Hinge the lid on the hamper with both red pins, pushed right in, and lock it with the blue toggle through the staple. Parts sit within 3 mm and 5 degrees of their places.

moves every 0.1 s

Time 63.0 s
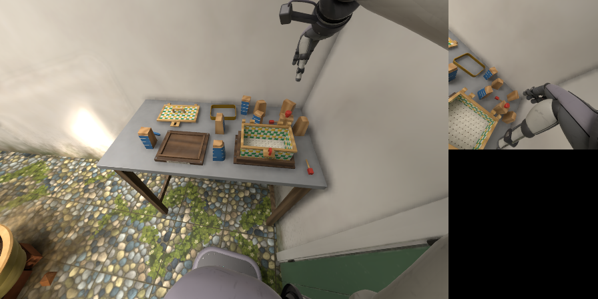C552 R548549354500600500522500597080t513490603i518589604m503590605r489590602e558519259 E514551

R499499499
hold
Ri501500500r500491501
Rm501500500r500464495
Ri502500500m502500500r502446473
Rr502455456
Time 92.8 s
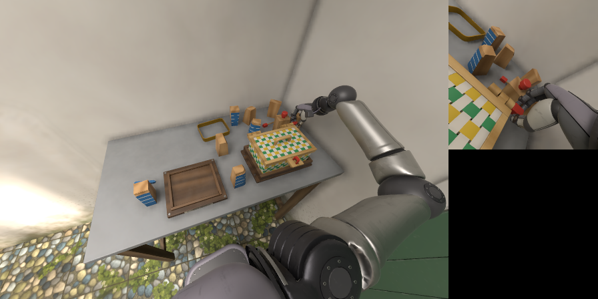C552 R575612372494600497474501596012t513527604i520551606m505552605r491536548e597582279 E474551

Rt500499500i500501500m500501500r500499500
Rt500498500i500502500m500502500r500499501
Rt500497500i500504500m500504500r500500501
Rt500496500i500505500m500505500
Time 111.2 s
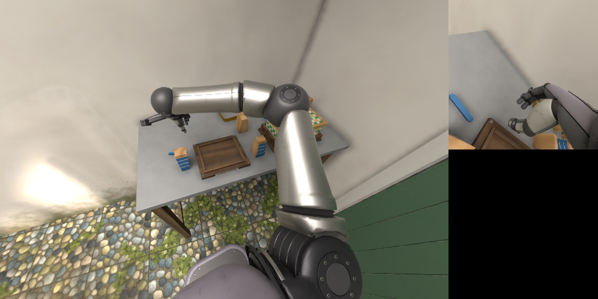C552 R457605355513599502485500599028t512519604i520560605m505560605r491533555e529552316 E474551

R444529474500505498500e439516495
R461539481e456522497
R478546489e472522499
R492543495e486521502
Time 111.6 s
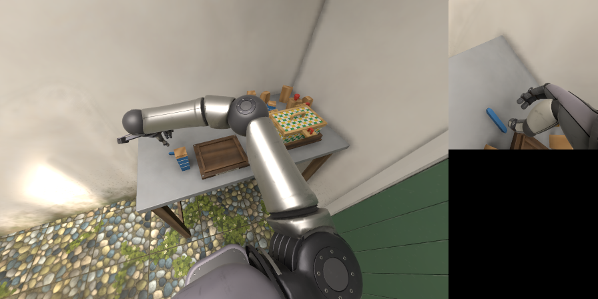C552 R442618348516599501489500599029t512519604i520560605m505560605r491533555e512559314 E474551

R498534498
R500519499
R500508499
hold
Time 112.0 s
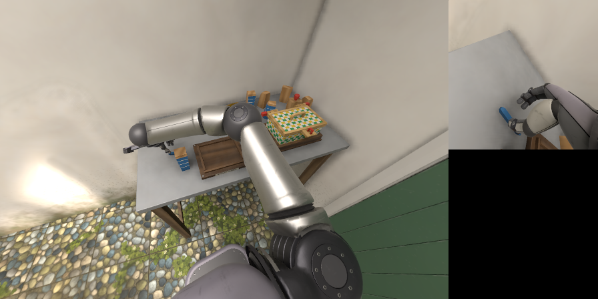C552 R441627348515599502489500599029t512518604i520560605m505560605r491533555e510563315 E474551

R500500499500501500500
hold
hold
R501508499
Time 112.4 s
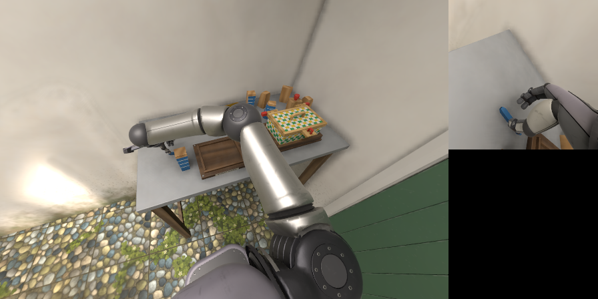C552 R441627348515599501490500599029t512518604i520560605m505560605r491533555e510563315 E474551

R502517499
R502522499500500499500
R501519499
R500512499
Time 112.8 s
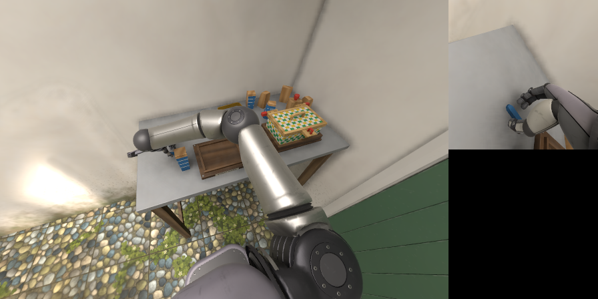C552 R441633348516599501490500600029t512518604i520560605m505560605r491533555e509566315 E474551

hold
hold
Rt501504500i500495500m500496500
Rt501505500m500495500
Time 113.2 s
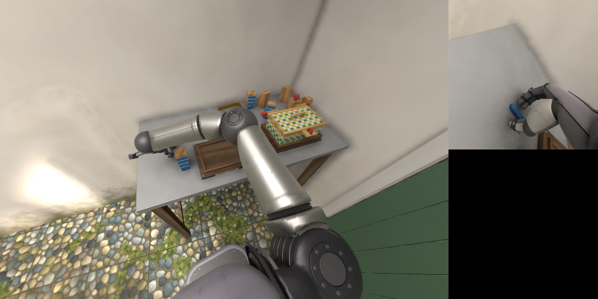C552 R441635348516599502490500600026t512520604i520559606m505558605r491533555e508566315 E474551

Ri500494500m500495500
Rt500504500i500494500m500495500
Rt500504500i500494500m500495500
Ri500494500m500495500
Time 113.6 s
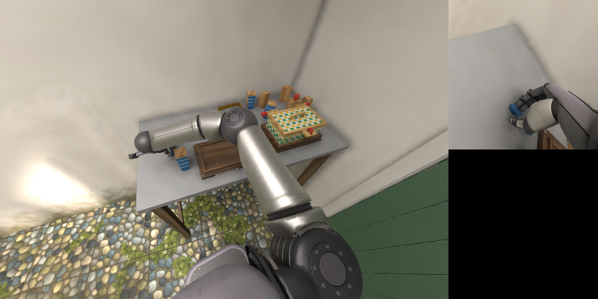C552 R441635348516599502490500600015t513525604i520553606m505552605r491533555e508566315 E474551

Rt500504500i500493500m500495500
Rt500504500i500493499m500495500
Rt500504500i500493499m500495500
Rt500501500i500494500m500495500
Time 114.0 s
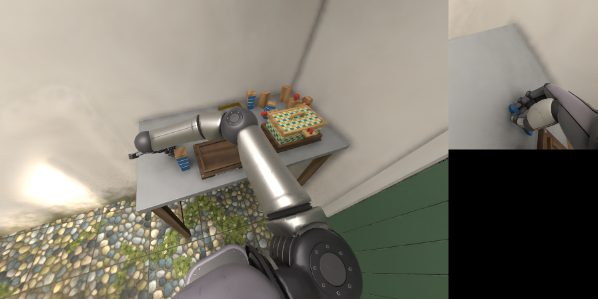C552 R441635348516599501490500600007t513527605i520547606m505547606r491533555e508566315 E474551

Rt500504499i499497499m500499499
Rt501510497i499496498m500497498r500501498
Rt501516494i498494496m500495496r500500497
hold
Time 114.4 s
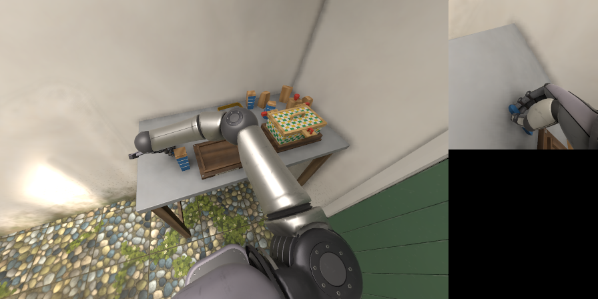C552 R441635348516599501490500600005t513529604i520547605m505547605r491534553e508566315 E474551

R500499500t502515495i498492497m500493497r500500498
R500492500r500500498
R500484500m499493497r500500498e503494500
R500473499r500500498e505490500
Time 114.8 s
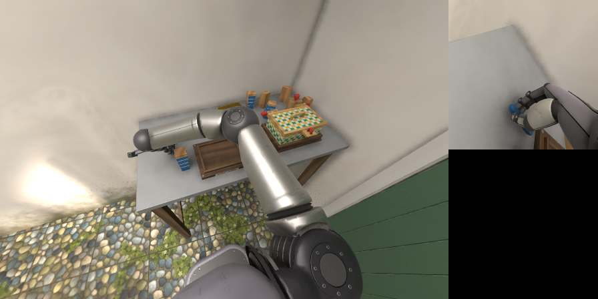C552 R441632348516599501490500600005t513529604i520547606m506547605r491534551e509565315 E474551

R500468498
R500469499r500501498
R500475499
R500485499
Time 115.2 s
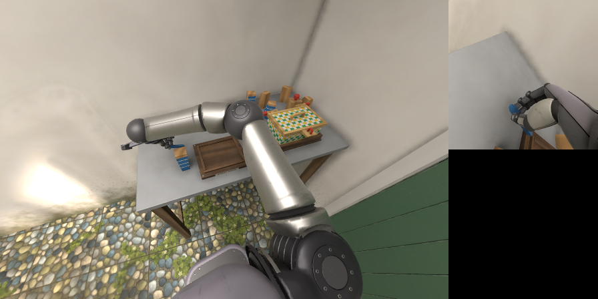C552 R441623348516599501490500599005t513529604i520547606m505547605r491535549e510561315 E474551

Rr500501498
hold
hold
R500488499
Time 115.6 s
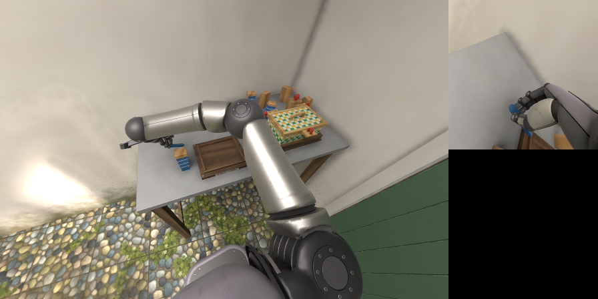C552 R441621348516599501490500600005t513529604i520547606m505547605r491535547e511560314 E474551

R501475499
R510460499e514483499
R522455499501499500500e527479500
R542463500501498500500e547480503
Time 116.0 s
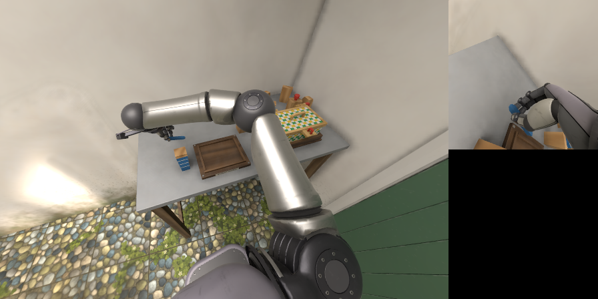C552 R446608348516599502489500599005t513529604i520547606m505547605r491535547e515555314 E474551

R559477500500497500500e563485504
R571490500500496500500e574493502
R575496500500496500500e577499497
R575498499500496499500e577504491
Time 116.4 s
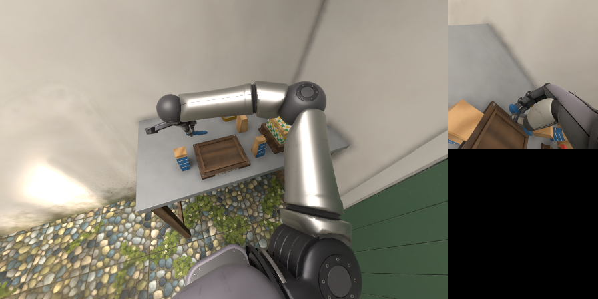C552 R470604349515599503485499599005t513529604i520547606m505547605r491535547e539551315 E474551

R574498499500496499500e576510485
R574498499500496499500e575516479
R574498499500496499500e573522473
R574498499500497499500e570528467
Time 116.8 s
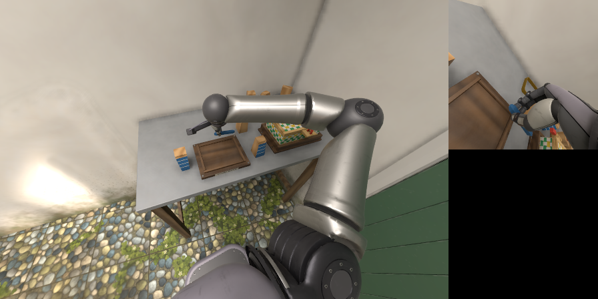C552 R497604349516599505480499598005t513529604i520547606m505547605r491535547e566556309 E474551

R574498500500497499500
R574498500500496500500
R574498500500496500500
R574498499500496500500
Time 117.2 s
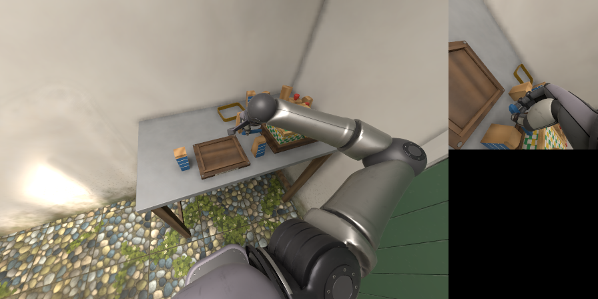C552 R523603350515599506475498597005t513529604i520547606m505547605r491535547e588569294 E474551

R574498500500496499500
R574499500500496499500
R574499500500497499500
R570500500500497499500
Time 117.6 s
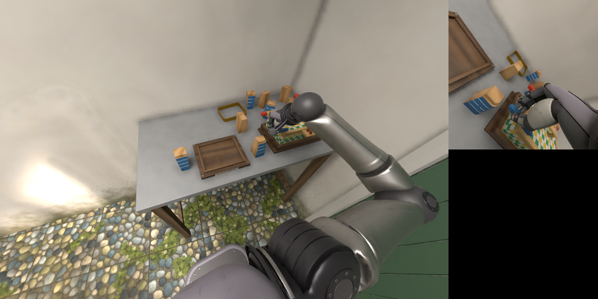C552 R549603351515599506471498596005t513529604i520547606m505547605r491535547e597587278 E474551

R562503500500497499500
R543510500
R523515500
R507513500
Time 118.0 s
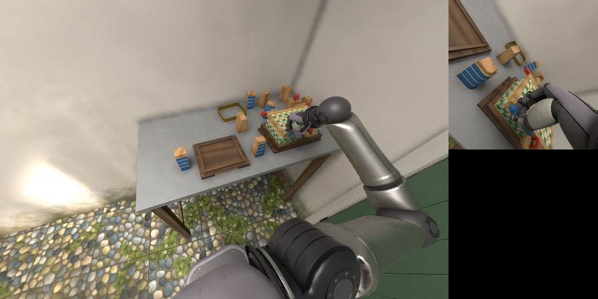C552 R564607351515599507468498595005t513529604i520547606m505547605r491535547e599595269 E474551

R501507500
hold
hold
hold
R502501502500499500500
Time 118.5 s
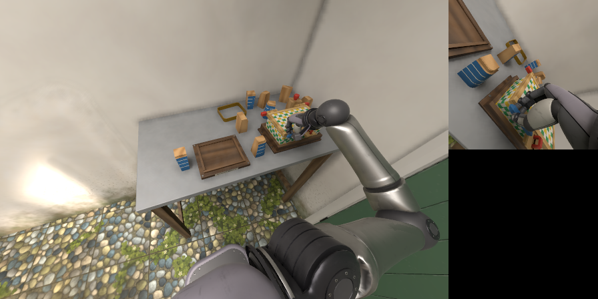C552 R564608351516599507469498595005t513529604i520547606m505547605r491535547e599596268 E474551

R506502503501499499500
R510502504
R512501504
R513499505500500500500
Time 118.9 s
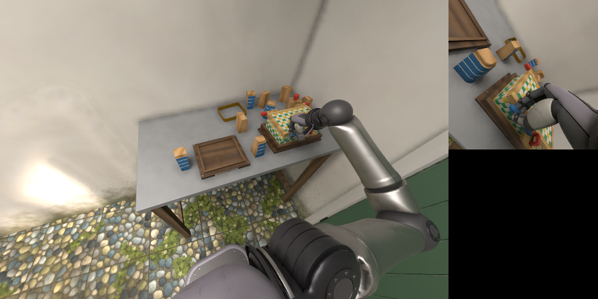C552 R568609353516598508468498595005t513529604i520547606m505547605r491535547e599596267 E474551

R513499505
R514499505
R515499505
R516499505
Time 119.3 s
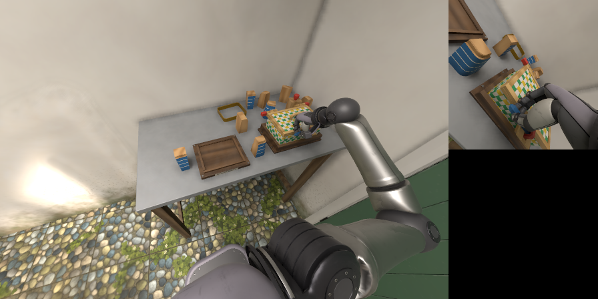C552 R573608354516598508468498595005t513529604i520547606m505547605r491535547e599596267 E474551

R517500506
R517500506
R515500505
R510499503
